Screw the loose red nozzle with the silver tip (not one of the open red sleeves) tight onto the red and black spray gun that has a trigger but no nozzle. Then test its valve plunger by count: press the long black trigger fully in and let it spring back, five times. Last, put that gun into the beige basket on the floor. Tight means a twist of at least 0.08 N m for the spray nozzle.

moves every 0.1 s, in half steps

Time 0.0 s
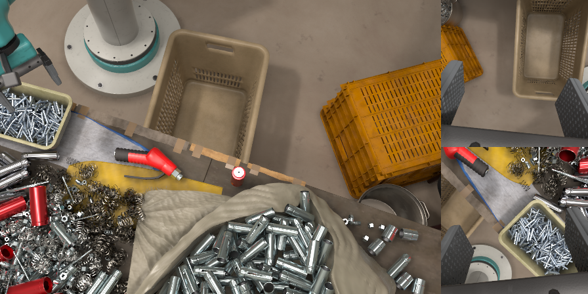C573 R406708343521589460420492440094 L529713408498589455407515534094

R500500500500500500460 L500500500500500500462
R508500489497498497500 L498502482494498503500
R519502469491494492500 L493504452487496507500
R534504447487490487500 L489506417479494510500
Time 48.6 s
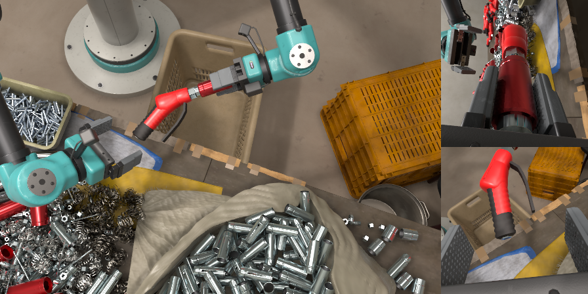C573 R450723323571542556564492424094 L497732360405524478521597514033

L513528590514482497500
L512534600514478497500
L510544604514472497500
L509552606511468497500
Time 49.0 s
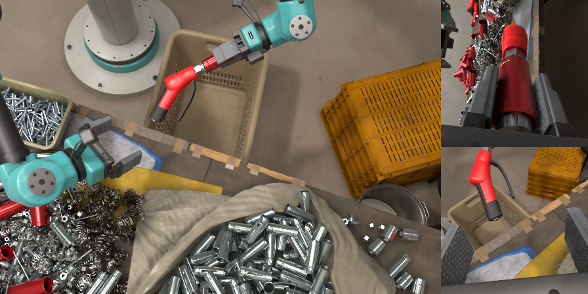C573 R450723323571542556564492424094 L500740382412531464521593529033

L503560600511466494500
L497570595515462487500
L490582585521462481500
L486594575524466476500
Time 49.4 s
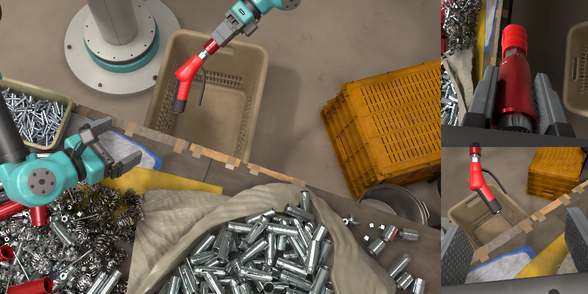C573 R450723323571542556564492424094 L499756402429545445520587546033

L481600563528472471500
L480606556532478467500
L481610548533484468500
L484616543535488470500
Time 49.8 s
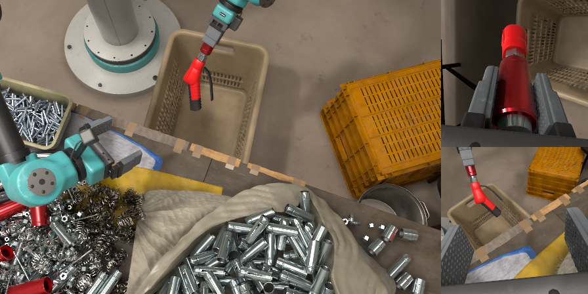C573 R450723323571542556564492424094 L496780415454572448528567568033

L484620540535490473500
L486618534532492478500
L489618531529492484500
L491618530528492488500
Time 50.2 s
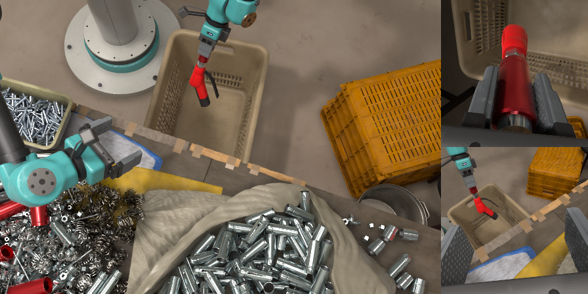C573 R450723323571542556564492424094 L492807423472590467533541585033

L491616527524492490500
L488618527522492491500
L489616528521492493500
L488616530520494491500
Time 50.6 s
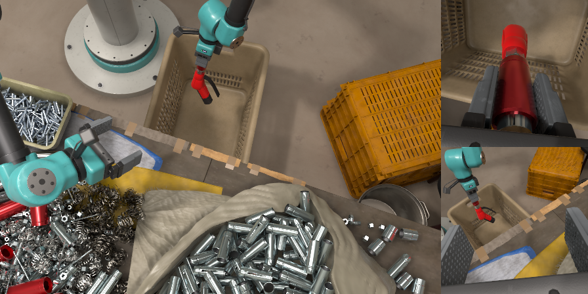C573 R450723323571542556564492424094 L490833430480596483530523593033

L489616531518494493500
L491618530517494494500
L492614526514496494500
L492616523513498493500
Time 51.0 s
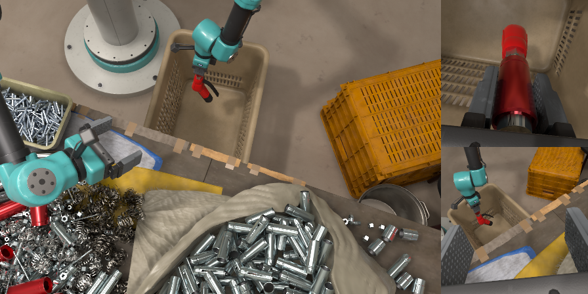C573 R450723323571542556564492424094 L487859437486599496527508596033

L493614519508498494500
L495614517506498497500
L495610514506500497500
L495598511
